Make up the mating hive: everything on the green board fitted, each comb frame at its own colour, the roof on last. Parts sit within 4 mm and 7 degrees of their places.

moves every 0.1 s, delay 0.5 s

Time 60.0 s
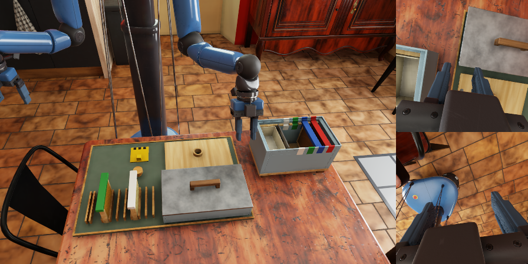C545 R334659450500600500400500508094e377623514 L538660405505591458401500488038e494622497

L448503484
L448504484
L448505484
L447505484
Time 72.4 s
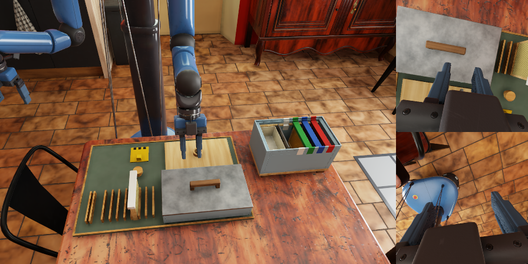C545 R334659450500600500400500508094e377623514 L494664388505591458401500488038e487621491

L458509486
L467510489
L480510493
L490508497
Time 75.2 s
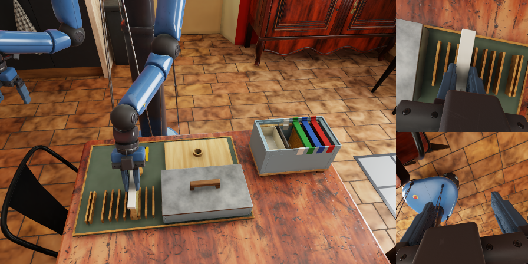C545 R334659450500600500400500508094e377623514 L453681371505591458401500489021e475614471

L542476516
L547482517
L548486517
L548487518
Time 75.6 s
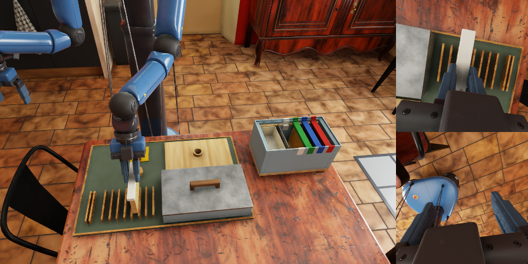C545 R334660450500600500400500508094e377623514 L456666372504591458401500489021e477616475

L547488518
L547488518
L548489518
L548490518500499500500
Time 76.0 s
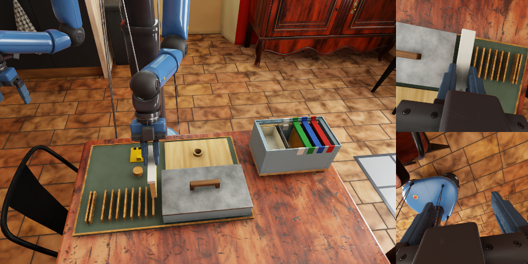C545 R334659450500600500400500508094e377623514 L475656379504591458401499489021e484619483

L548490518
L548490518
L548491518
L548492518
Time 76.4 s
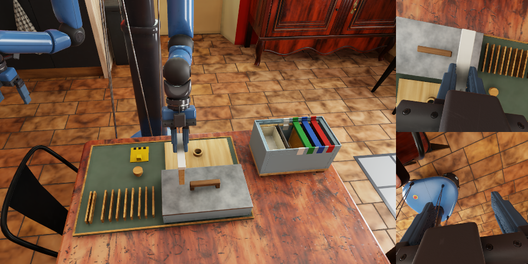C545 R334659450500600500400500508094e377623514 L496650388504591458401499489021e489621489

L548492518
L548493518
L548493518
L548494518
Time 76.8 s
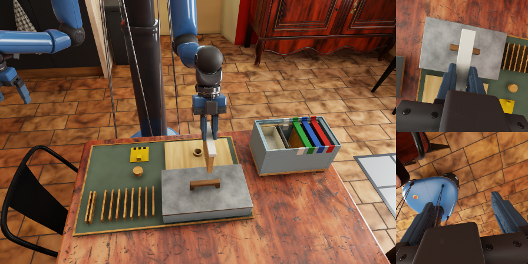C545 R334659450500600500400500508094e377623514 L518646396504591458401499488021e493621492

L549494519
L549495519
L548495518
L548496518
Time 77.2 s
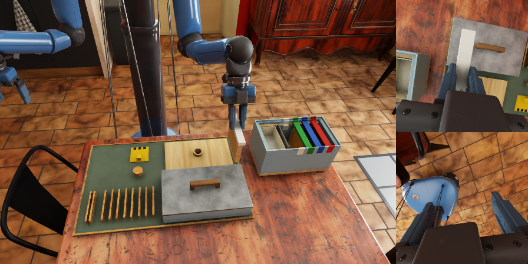C545 R334659450500600500400500508094e377623514 L540643405504591458401499488021e499620492

L548496518
L546497518
L541499516
L533501513
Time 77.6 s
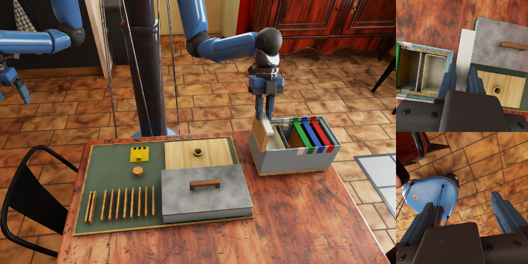C545 R334659450500600500400500508094e377623514 L561641413504591458401499488021e508618489

L522504509
L512507505
L505504502
hold
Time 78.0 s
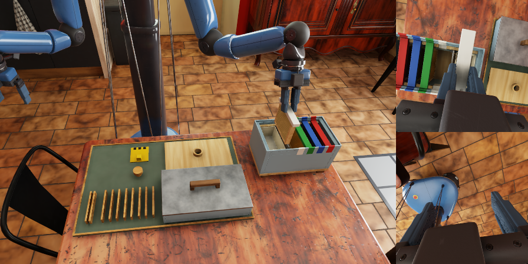C545 R334659450500600500400500508094e377623514 L582639421504591458401499488021e519614488

hold
L499507500
L499516500
L500527500
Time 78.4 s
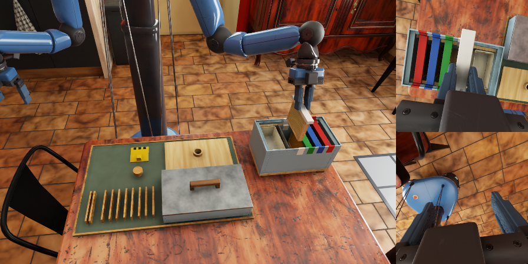C545 R334659450500600500400500508094e377623514 L591642425504591458401499488021e523613488

L500535500
L500538501
L500537501
L500530500
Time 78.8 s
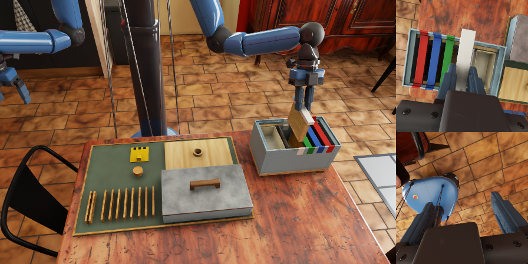C545 R334659450500600500400500508094e377623514 L591644425504591458401499488021e522613489

L500523500
L499515501
L499510501
L500508500
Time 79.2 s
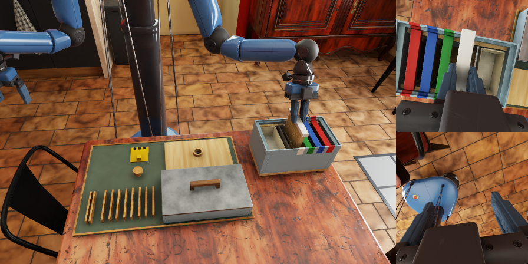C545 R334659450500600500400500508094e377623514 L591660425504591458401499488021e520615490

L500508500
L500506500
L500505500
L500503500
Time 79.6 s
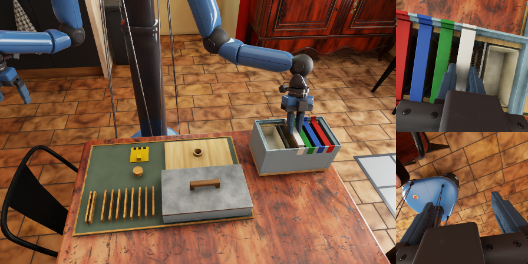C545 R334659450500600500400500508094e377623514 L591669425504591458401499488021e519615490

hold
hold
L500500500500500500510
L500500500500500500504
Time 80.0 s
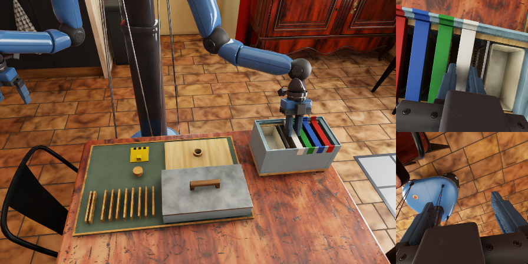C545 R334659450500600500400500508094e377623514 L591673425505591458401499488021e519615490

L500495500
L500486500
L498478500500500500513
L493473500501500500500
L481475500503500500500
L465484499506500501500
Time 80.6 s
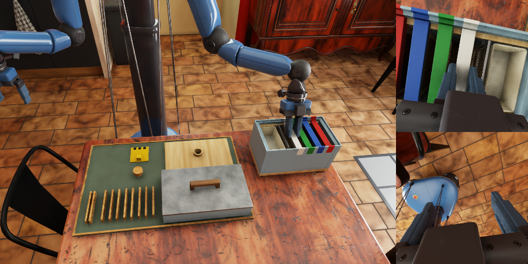C545 R334659450500600500400500508094e377623514 L591673425505591458401500488026e519615490

L453493498509500501500
L447498498510500501500
L445500498509500502500
L445501498509500502500
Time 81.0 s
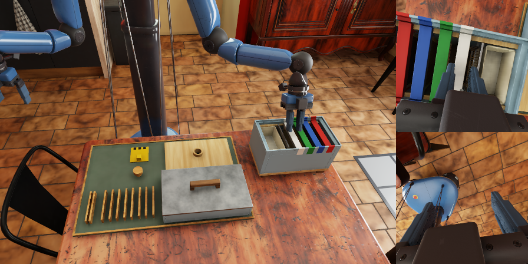C545 R334659450500600500400500508094e377623514 L589663425505591459401500488025e516616491

L446503498510500501500
L446505498510501501500
L446506498509501502500
L446507498509500502500
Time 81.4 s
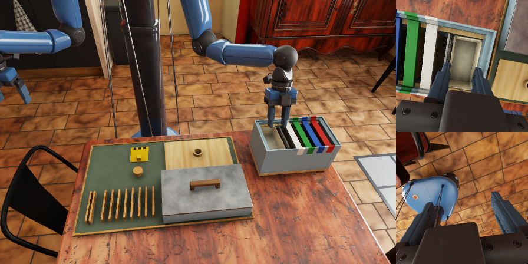C545 R334659450500600500400500508094e377623514 L567660424504596471401500488038e505620493

L446508498510500502500
L447509497509500502500
L447511498509500502500
L446512498509500502500
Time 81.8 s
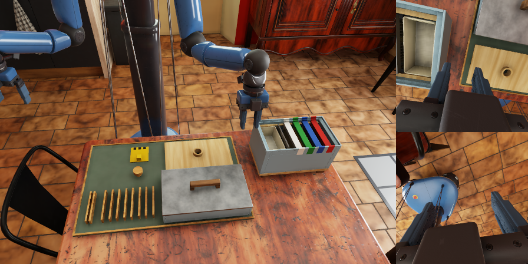C545 R334659450500600500400500508094e377623514 L543661423502599486401501488038e496621495

L447513498509500502500
L448515498510500502500
L448516497509500502500
L448516497509500502500
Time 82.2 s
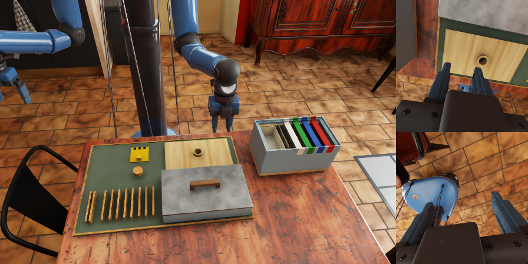C545 R334659450500600500400500508094e377623514 L519665421500600500401500488038e491622495

L448518498509500502500
L449519498509500502500
L449520497508500502500
L450521497508500502500
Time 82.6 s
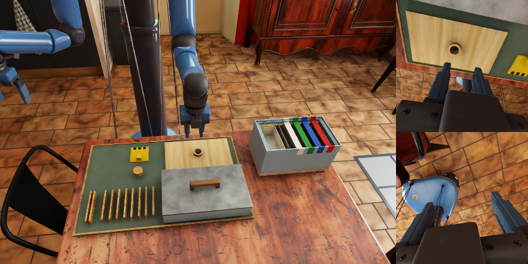C545 R334659450500600500400500508094e377623514 L495671420499599515401500488038e488621490

L453521497508500502500
L457521497507500502500
L467520498505500502500
L480517498503500501500
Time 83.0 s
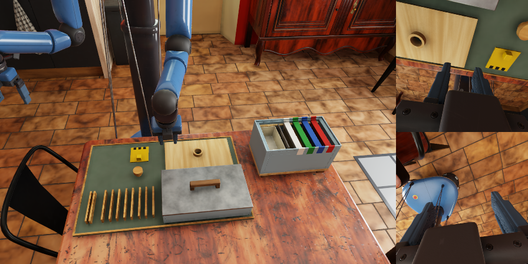C545 R334659450500600500400500508094e377623514 L472680419497596529401501488038e483618480

L491511499
L497504500
L500500500500500501500
hold
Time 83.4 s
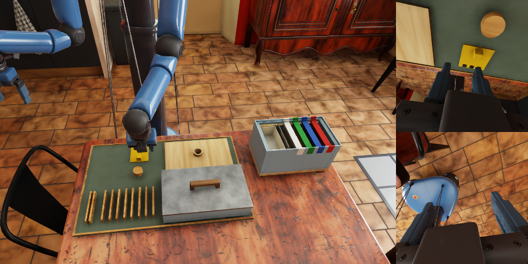C545 R334659450500600500400500508094e377623514 L452689418496592540401501488038e475612468

hold
hold
L499510504500499500500
L499519508
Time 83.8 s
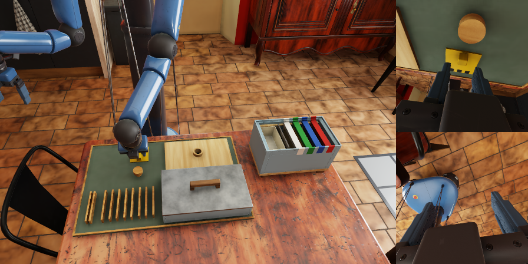C545 R334659450500600500400500508094e377623514 L448693418495591542401500488038e473610464

L500519507
L500516503
L500510501
hold
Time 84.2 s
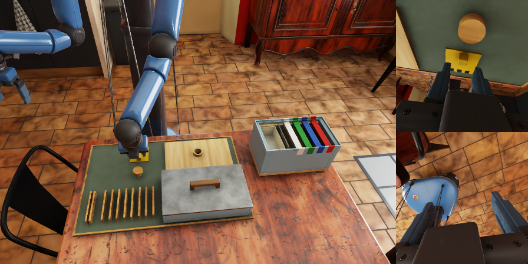C545 R334659450500600500400500508094e377623514 L448694418495591542401500488038e473610464

hold
L500499500500500500462
hold
hold
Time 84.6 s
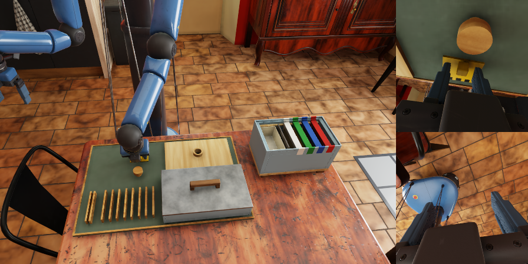C545 R334659450500600500400500508094e377623514 L448702421495591542401500487038e472608462

hold
hold
hold
L500498500
